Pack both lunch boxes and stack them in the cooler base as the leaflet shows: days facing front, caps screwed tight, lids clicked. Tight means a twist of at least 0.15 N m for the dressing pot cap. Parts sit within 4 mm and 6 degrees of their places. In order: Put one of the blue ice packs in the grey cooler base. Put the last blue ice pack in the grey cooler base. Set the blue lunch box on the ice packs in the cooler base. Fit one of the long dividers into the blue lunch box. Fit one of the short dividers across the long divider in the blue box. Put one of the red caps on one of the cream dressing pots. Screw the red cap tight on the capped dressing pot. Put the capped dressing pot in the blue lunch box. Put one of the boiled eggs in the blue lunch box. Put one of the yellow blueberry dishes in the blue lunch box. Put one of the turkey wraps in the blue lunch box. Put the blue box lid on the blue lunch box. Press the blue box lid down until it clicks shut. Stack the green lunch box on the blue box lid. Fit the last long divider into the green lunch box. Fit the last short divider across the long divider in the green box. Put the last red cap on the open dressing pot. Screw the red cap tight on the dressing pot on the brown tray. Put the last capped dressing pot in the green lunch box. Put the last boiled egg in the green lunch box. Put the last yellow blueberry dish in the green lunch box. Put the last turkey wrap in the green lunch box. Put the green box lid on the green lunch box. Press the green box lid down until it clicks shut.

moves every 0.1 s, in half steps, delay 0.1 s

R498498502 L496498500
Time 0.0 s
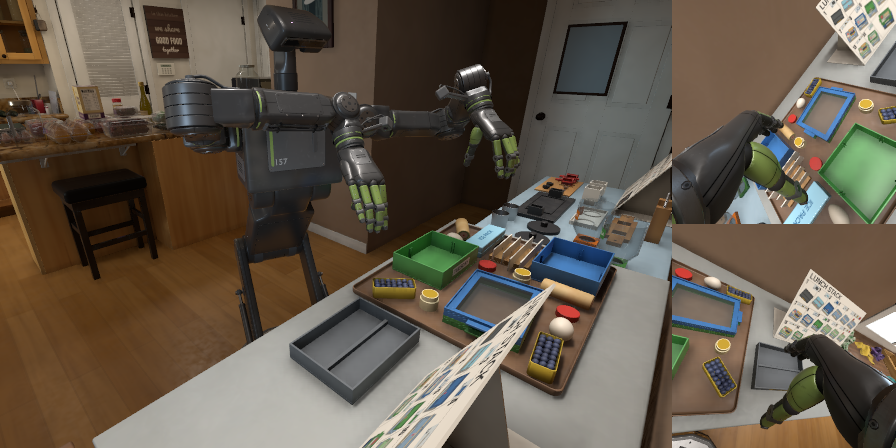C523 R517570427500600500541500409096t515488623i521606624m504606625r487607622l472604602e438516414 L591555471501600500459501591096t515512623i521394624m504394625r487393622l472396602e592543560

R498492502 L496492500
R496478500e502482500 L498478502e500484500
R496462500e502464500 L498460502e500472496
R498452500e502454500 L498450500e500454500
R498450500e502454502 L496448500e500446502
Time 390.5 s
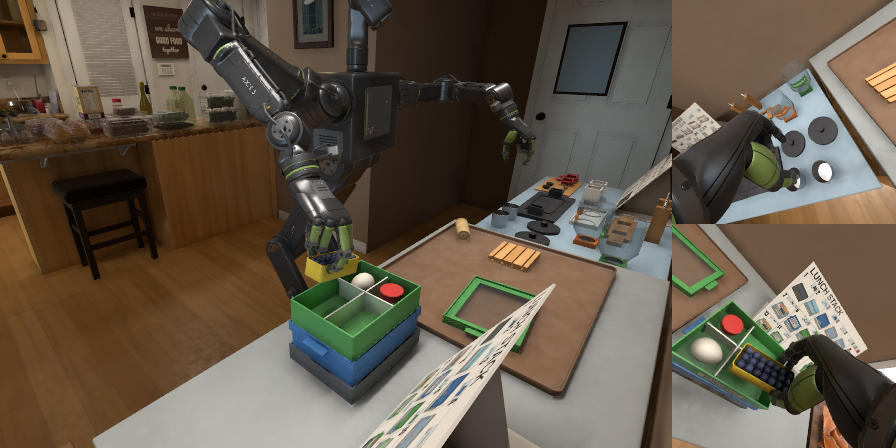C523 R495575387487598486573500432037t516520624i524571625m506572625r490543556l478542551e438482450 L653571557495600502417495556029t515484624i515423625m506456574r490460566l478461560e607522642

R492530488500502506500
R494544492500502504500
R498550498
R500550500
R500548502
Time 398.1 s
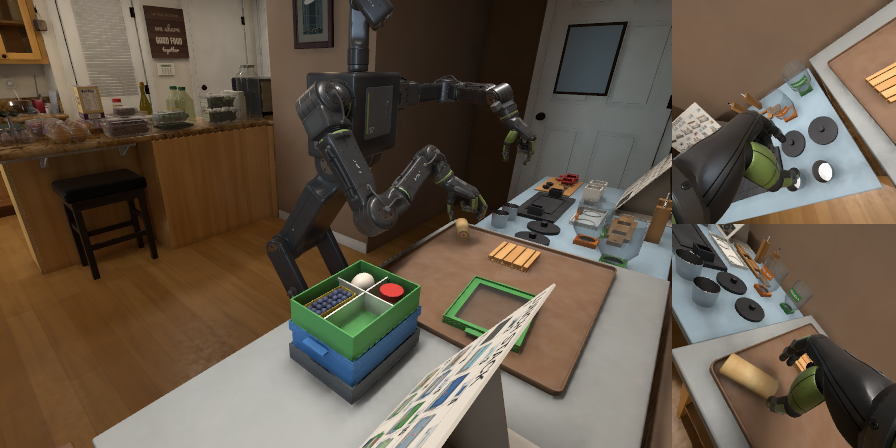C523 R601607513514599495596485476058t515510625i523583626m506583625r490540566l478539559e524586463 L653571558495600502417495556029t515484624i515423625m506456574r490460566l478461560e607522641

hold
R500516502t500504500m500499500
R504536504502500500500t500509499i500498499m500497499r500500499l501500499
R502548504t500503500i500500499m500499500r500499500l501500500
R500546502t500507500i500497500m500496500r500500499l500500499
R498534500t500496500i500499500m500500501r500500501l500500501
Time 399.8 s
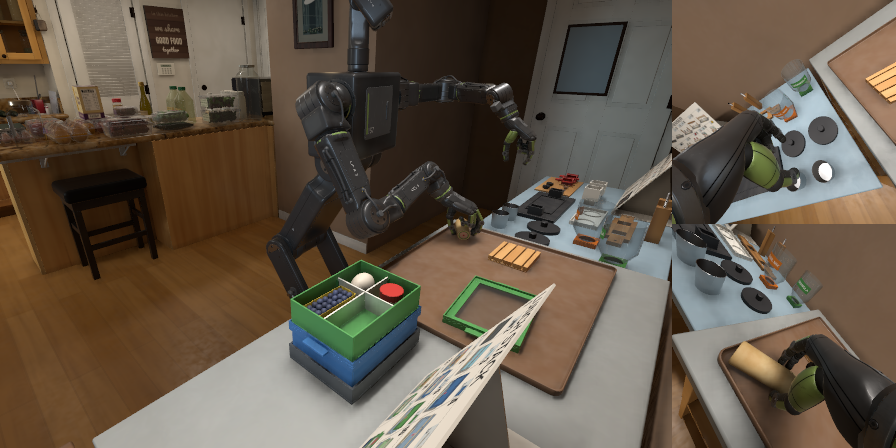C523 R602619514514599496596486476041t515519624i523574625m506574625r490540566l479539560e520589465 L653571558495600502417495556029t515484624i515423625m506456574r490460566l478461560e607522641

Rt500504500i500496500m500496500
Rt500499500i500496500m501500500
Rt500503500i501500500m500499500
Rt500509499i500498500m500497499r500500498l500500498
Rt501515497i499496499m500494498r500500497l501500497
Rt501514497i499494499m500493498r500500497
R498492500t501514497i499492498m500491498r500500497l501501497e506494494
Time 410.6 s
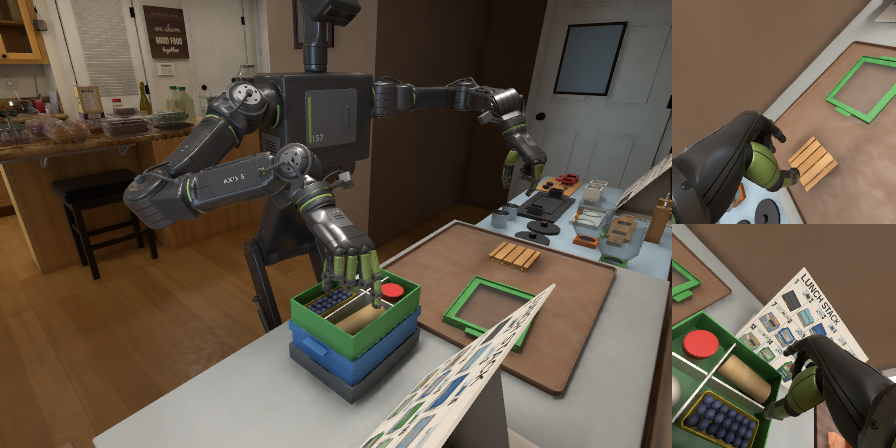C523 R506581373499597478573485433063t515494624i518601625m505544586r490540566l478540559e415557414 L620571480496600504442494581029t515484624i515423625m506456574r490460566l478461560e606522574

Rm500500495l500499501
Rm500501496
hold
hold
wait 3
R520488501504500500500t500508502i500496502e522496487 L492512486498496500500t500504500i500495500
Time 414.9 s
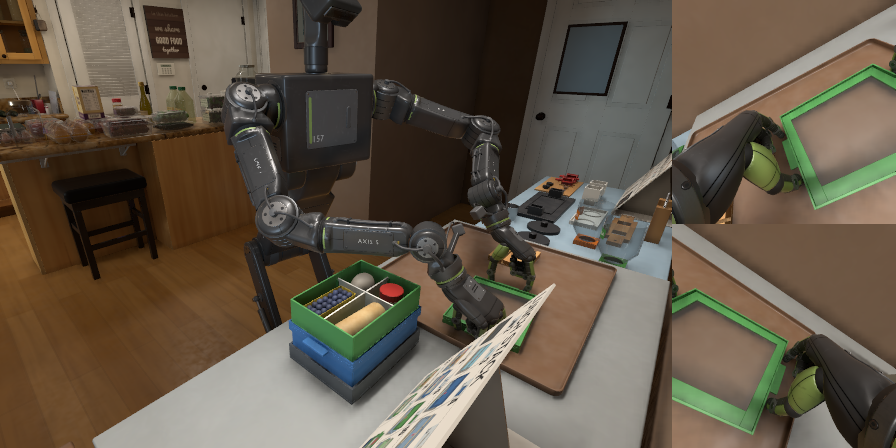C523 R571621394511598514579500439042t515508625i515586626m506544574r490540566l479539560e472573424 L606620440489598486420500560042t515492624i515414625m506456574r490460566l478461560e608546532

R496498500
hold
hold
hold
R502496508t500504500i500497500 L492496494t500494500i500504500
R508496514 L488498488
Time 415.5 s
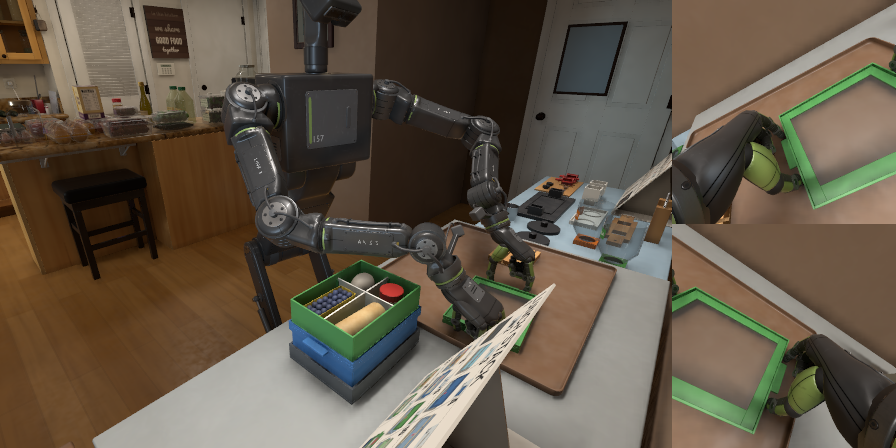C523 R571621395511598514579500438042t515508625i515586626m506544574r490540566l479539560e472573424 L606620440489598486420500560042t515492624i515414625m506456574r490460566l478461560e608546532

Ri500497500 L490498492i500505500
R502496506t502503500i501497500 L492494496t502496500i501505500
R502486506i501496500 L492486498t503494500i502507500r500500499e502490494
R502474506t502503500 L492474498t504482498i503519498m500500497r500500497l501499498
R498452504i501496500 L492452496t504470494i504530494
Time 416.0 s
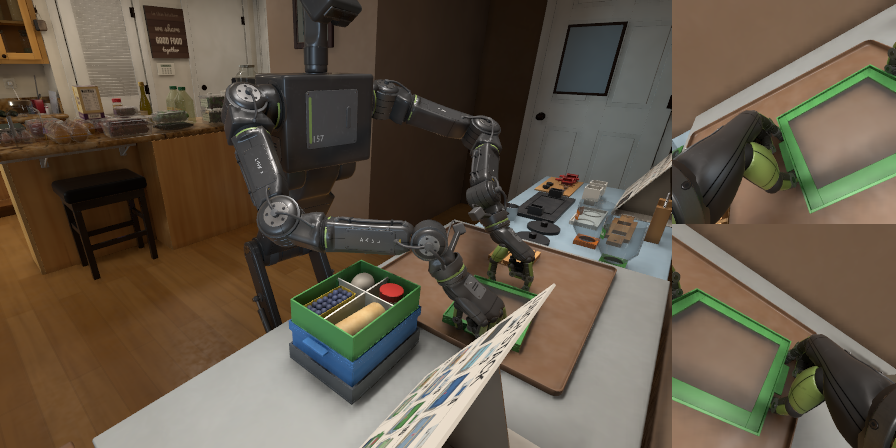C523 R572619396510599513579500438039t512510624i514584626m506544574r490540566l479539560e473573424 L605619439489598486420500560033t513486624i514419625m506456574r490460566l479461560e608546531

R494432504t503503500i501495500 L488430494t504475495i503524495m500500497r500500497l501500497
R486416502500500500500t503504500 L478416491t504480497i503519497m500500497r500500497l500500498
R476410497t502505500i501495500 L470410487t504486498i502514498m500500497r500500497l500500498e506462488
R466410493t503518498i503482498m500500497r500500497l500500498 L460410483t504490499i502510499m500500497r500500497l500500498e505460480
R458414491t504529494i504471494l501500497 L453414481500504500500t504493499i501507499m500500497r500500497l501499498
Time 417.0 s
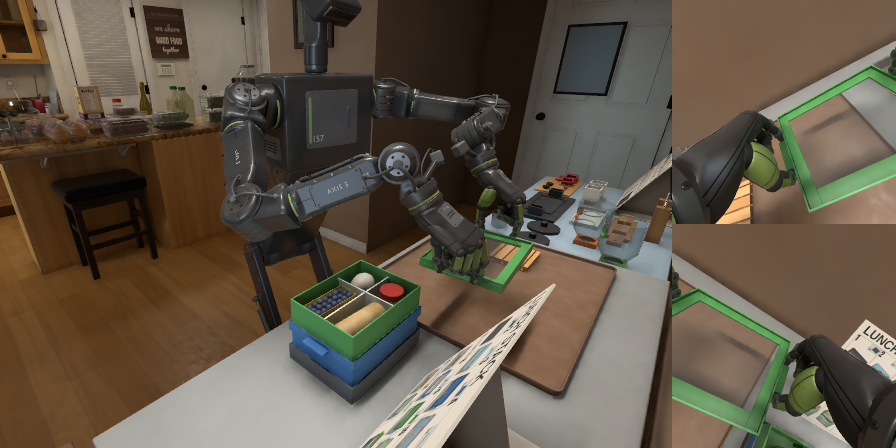C523 R552581389511599512577499436028t513517624i514577625m506544569r490540561l479540555e459563412 L587580431490598486421501562030t512484624i514422626m506456566r490459559l478459553e609531523

R417468478502500500500t503505500i501494499m500500497l500500498 L413468467500504500500i501502500m500500503r500501503l501501503e474486429
R413484477502502500500t503504500i501495499r500501499l500501499e426490490 L409482465500504500500m500500503r500501502
R411492477502502500500t503503500i501496500m500500501r500502500l500501500 L409490465500504500500t503499500i501502500r500500502l500500502
R411496477t503503500i501497500m500500502r500501502l500500502 L409496465498504502500i501501500m500500502
R413504479500502500500t503502500i501498500m500500503r500500503l500499503 L409502467498504502500r500500502
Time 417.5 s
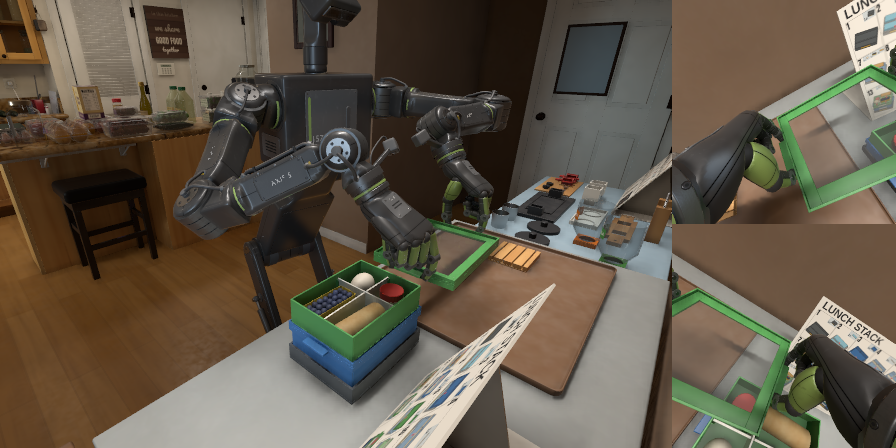C523 R528576381512599512575499434030t513516624i514578625m506544567r490541559l479541553e439560409 L564575422489599486423500564030t512484624i514422626m506456571r490459563l479460557e602527504

R413504479m500500503 L409502467498504500500m500500501l500500501
R413502477502502500500m500500503r500500502l501499502 L409502467498504500500e446502434
R413502477502502500500t503501500m500500503r500500502 L409502467500504502500m500500501e440502436
R415504480500502500500i501498500l500500502 L411502469500504502500e436506440
R424502482m500500502r500500502 L421502474498504500500e441504450
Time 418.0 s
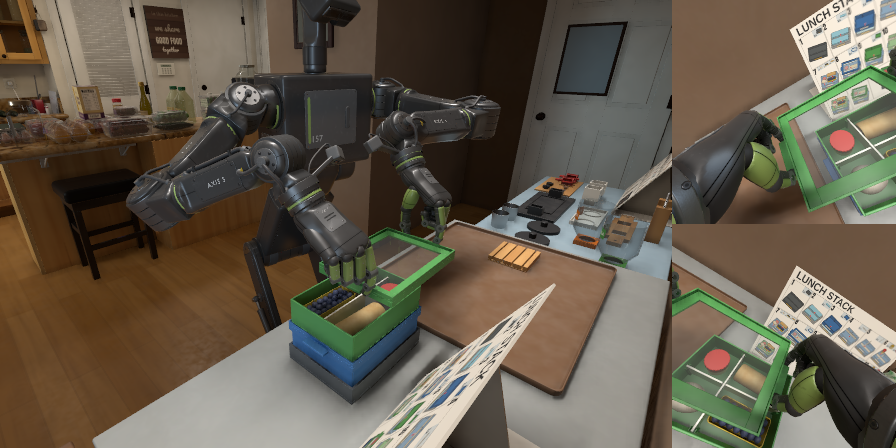C523 R504577373512599512573500432030t513516624i514578625m506544571r490541563l479539557e417558413 L541577413488598487425500566030t512484624i514422626m506456573r490460565l478460558e588529487

R438502486l500500501 L433502478e449500461
R458500493500502500500 L452500485e459502471
R476498497 L470498491498502502500
R492496504 L486498496
hold
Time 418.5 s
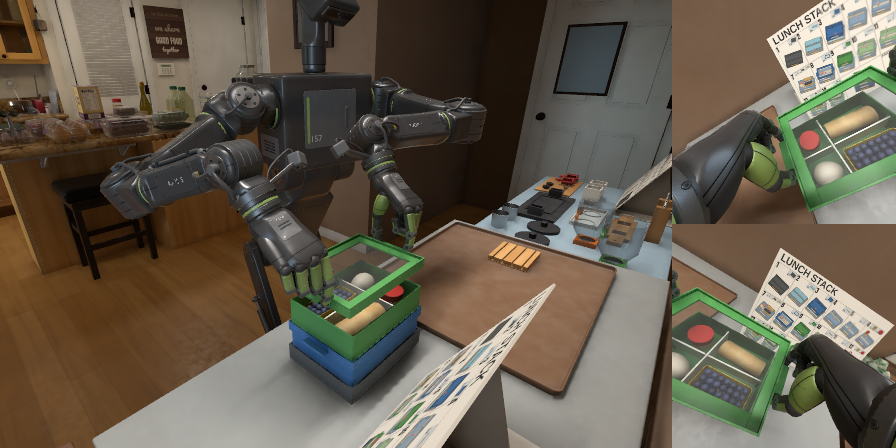C523 R490578369512599512572500431030t512515624i514578625m506543573r490541565l479539558e405553417 L528578408489598487426501567030t512484624i514422626m506456573r490460565l478460558e577530477

hold
Rm500500501
R504500506 L496498502
R508510508l500500501 L500510504
R512522510502498500500 L504522506
R514528512 L506530506500500502500
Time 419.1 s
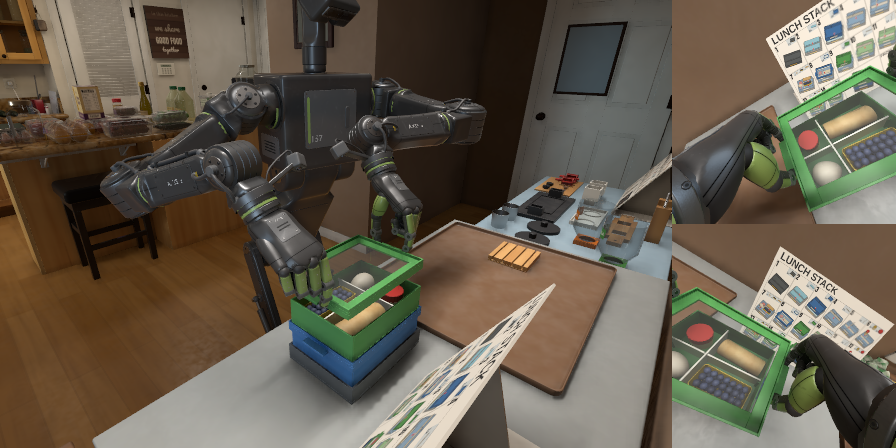C523 R490579369511599512572500431030t512515624i514578625m506543573r490541565l479539558e404553417 L528579408488598487426500567030t512484624i514422626m506456573r490460565l478460558e577531477

R514532510500498500500 L504534506
R512536510 L502536506498500502500
R508534508500498500500 L500534504
R506524508 L498524502
R506510508 L498510500
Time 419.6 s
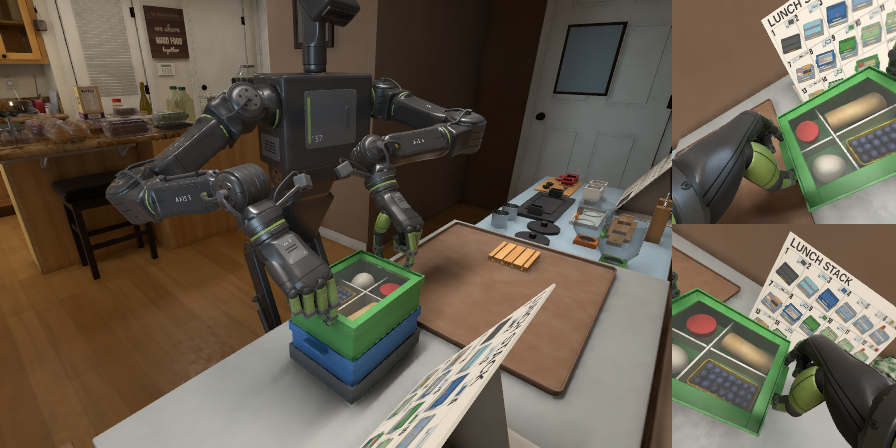C523 R492589370510599512573501431030t512515624i514578625m506543573r490541565l478539559e405557419 L529589410487598486426500567030t512484624i514422626m506456573r490460565l478460558e578537479

R504502508
hold
hold
R500498502t502501500i501499500 L502498506t502499500
R496498498t501500500 L506498510t501500500i500501500
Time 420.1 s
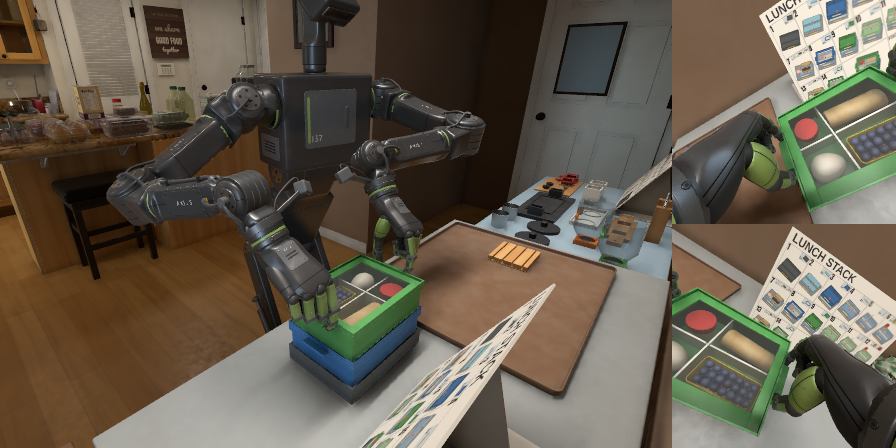C523 R492591370511599512573501432030t513515624i514578625m506543573r490541565l478539559e405558419 L529590410487598486426500567030t513484624i514421626m506456573r490460565l478460558e578538479

R494498496t500499500i500501500 L508500510t499501500i499499500
R494496496t499497500i499503500 L508498510t498503500i499497500e506492502
R496488498t499495500i499506500 L506490508t499505500i500495500
R498480502t500495500i500506500r500500501 L502480504t501506500i501494500r500500501l500500501
R506472508t501496500 L496472498t502504500i501496500m500500501
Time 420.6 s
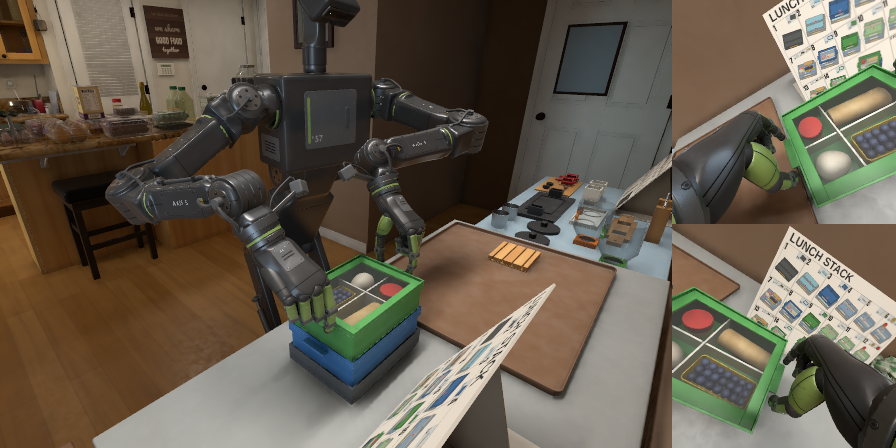C523 R491589368511599512573501432036t513512624i514582625m506543573r490541565l478539559e405557419 L531589411487598486426500567036t512488624i514417626m506456573r490460565l478460558e580537480

R514470516t502498500i501501500m500500501 L488470490i501499500
R521484525500500498500 L481484481
R523500529r500499501 L477500477
R517510521500498498500 L484508484
R508512510 L494512494
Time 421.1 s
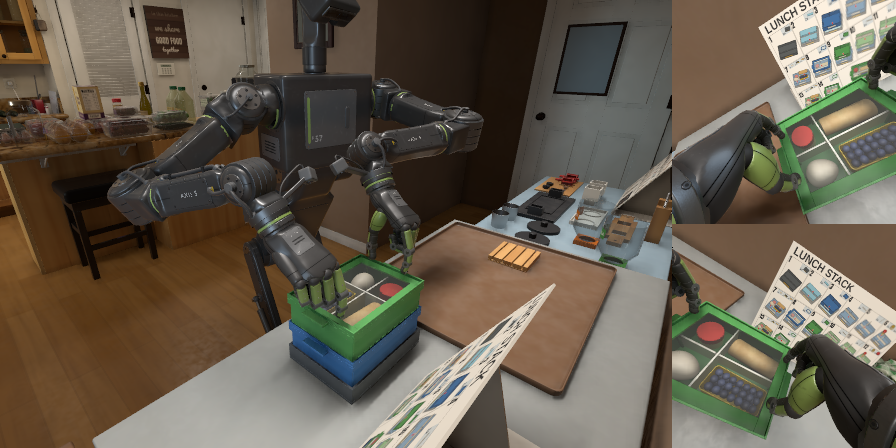C523 R495586373512599513573500432040t515509624i515585625m506543574r491540566l478539559e406557418 L526586407487598486426500567040t514491624i515415626m506456574r490460566l478460559e576535477

R502512504 L498512502t501500500
R500510502 L500512504
R500512504 L502512504
R500516504 L502516504
R500520502 L502520502t500501500
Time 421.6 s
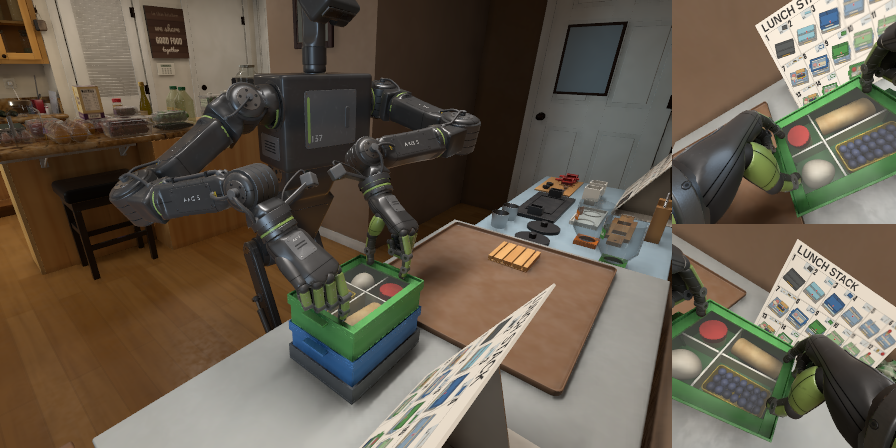C523 R496588374512599512573499432040t515509624i515585625m506543574r491540566l478539559e406558419 L526588406487598485426501567040t515490624i515415626m506456574r490460566l478460559e574537477

R500524502t500500501 L502524502
R500530502 L500528502
R500534502 L500532504
Li499500500
L502532502t499501501
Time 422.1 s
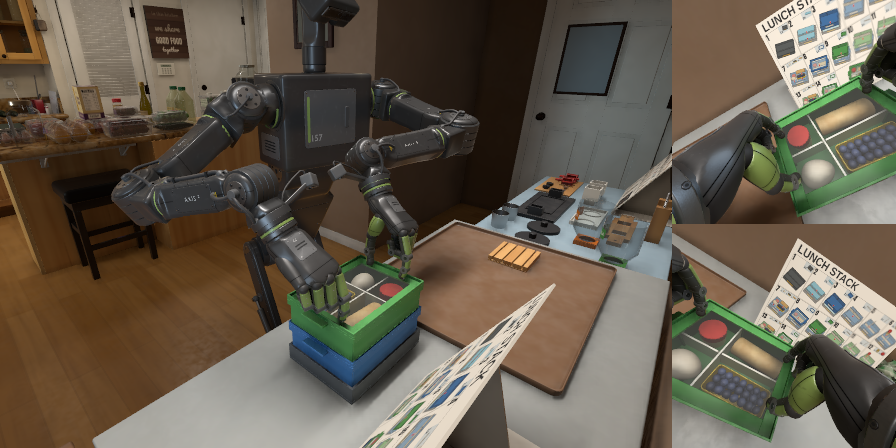C523 R496588374512599512574500432040t515509624i515584625m506543574r491540566l478539559e407559418 L526588406487598484426501567040t515491624i516415625m506456574r490460566l478460559e574537477

hold
Li499501500
Ri500501500 L502534502502500498500
Li499502500
Rt500501501 Lt499502501
R500532504t500498500i500504500 L502532502t499505501i499498500
R500522502t500497500i500505500 L502520502t500506501i500498500e496502498
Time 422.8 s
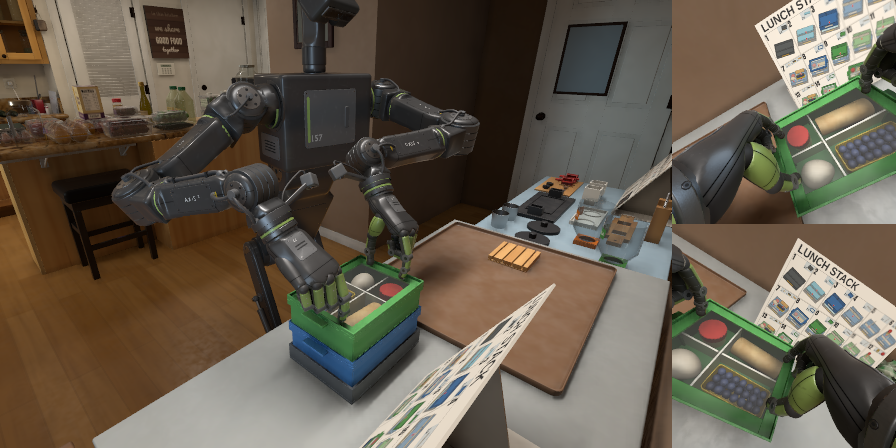C523 R495588374512599512574500432040t515509624i515584625m506543574r491540566l478539559e407559418 L526588406486598485426500568040t515491624i515415625m506456574r490460566l478460559e574537477

R500506502 L502504504t500506500i500497500e500490498
R500476504t499496500i499505500 L500476504t499507499
R496444506t499495500i499505500 L498444510t498507499i500498500
R478416509t500498500i500501500 L493418528t499500500i501503500
R459410517t501500500i500498500 L489410548t501492500i501509500m500500498r500500498l501500499
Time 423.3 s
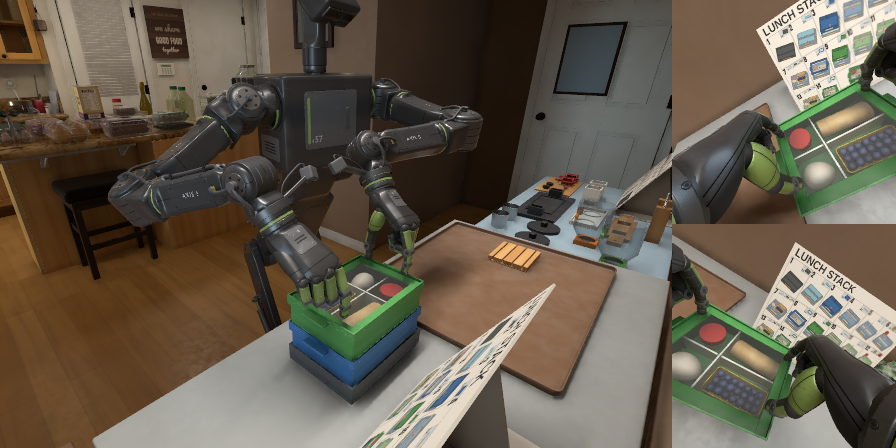C523 R495584373512598513574500432046t515505624i515590625m506543574r491540566l478539559e406556417 L526583406487598486426500567048t515497625i515412625m506456574r490460566l478460559e575533476

R449422519t500501500 L484422556t501498500i500502500m500500501r500500501l501501500e510456502
R450436515e460454511 L487438552t501499500i500496500m500500501
R460454509502500500500 L489454540t500502500e506462504
R474468505 L493468528i500497500e502460502
R488488506 L499486518e502476502
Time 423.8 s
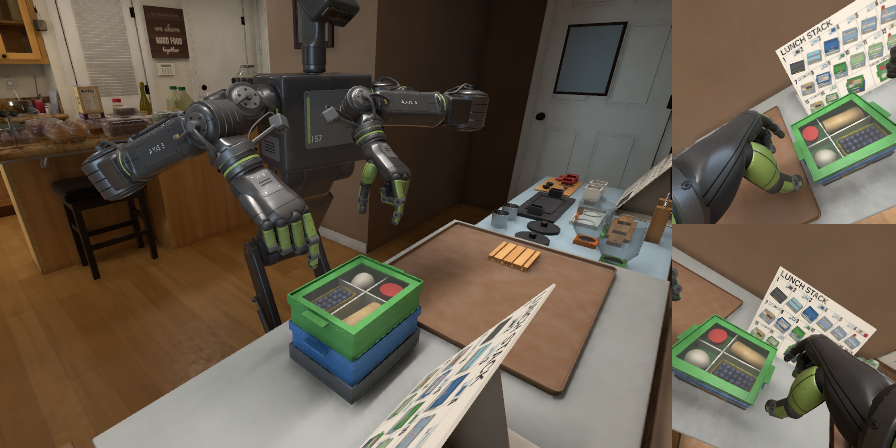C523 R483564376512598512573499432045t515505624i515588625m506543574r491540566l478539559e396544419 L522564418487598485426501568044t515494625i515413625m506456574r491460566l479461559e578522477

R498494504 Le498490500
hold
hold
hold
hold
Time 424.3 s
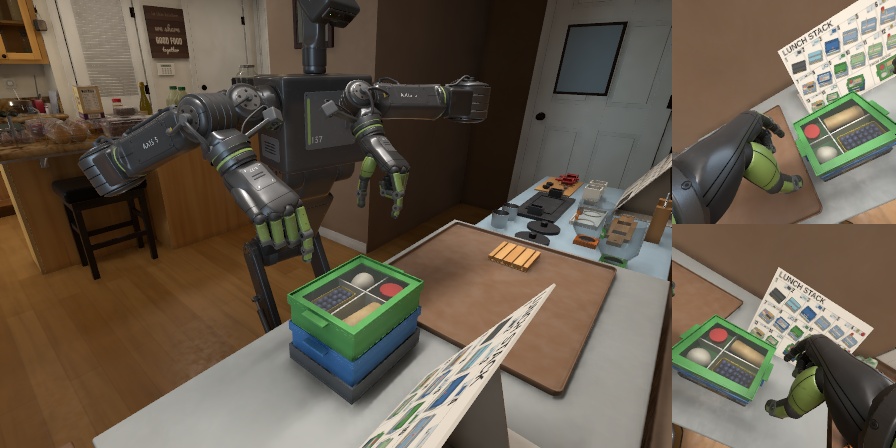C523 R481563377512598513573500432045t515505624i515588625m506543574r491540566l478539559e395544420 L522562420488598486426500567045t515494625i515412625m506456574r491460566l479461559e578519478

hold
R502498506 L502500504
hold
R502498504 L502498504
hold
hold
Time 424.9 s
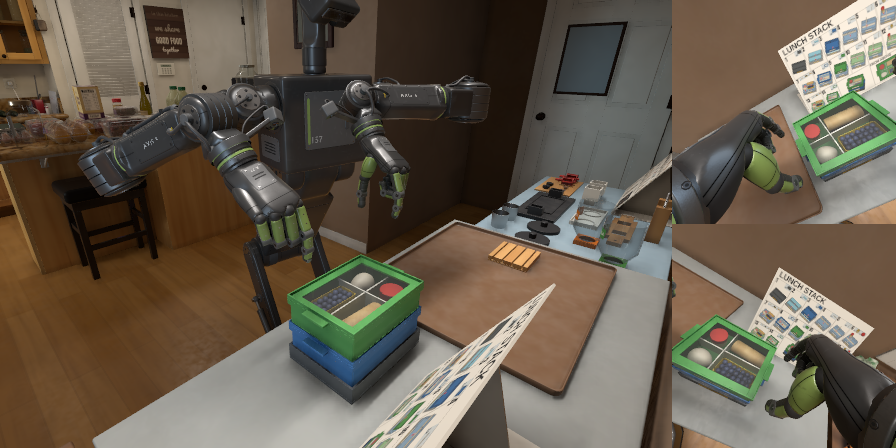C523 R482563377512598513573500432045t515505624i515588625m506543574r491540566l478539559e395544420 L522562420487598486426500567045t515494625i515412625m506456574r491460566l479461559e578519478

hold
hold
hold
hold
hold
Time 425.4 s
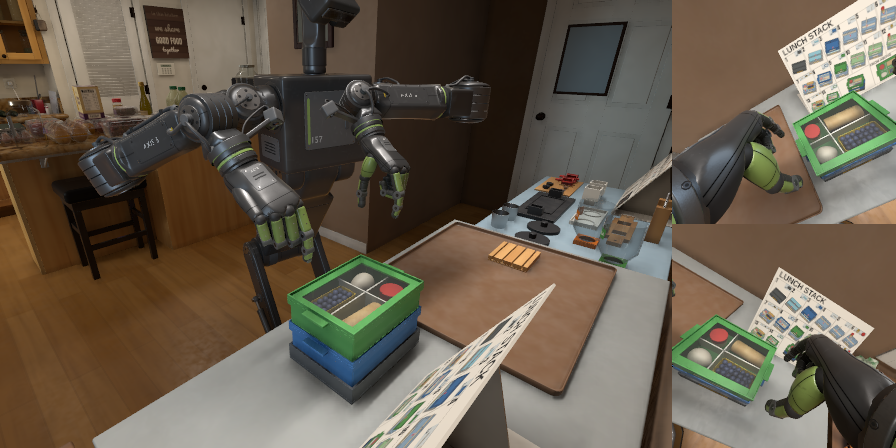C523 R482563377512598513573500432045t515505624i515588625m506543574r491540566l478539559e395544420 L522562420488598486426500567045t515494625i515412625m506456574r491460566l479461559e578519478

hold
hold
hold
hold
hold
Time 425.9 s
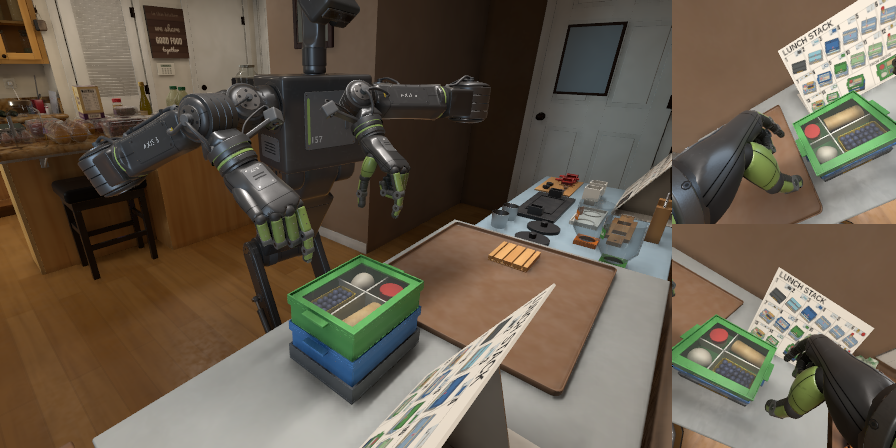C523 R482563377512598513573500432045t515505624i515588625m506543574r491540566l478539559e395544420 L522562420488598486426500567045t515494625i515412625m506456574r491460566l479461559e578519478

done
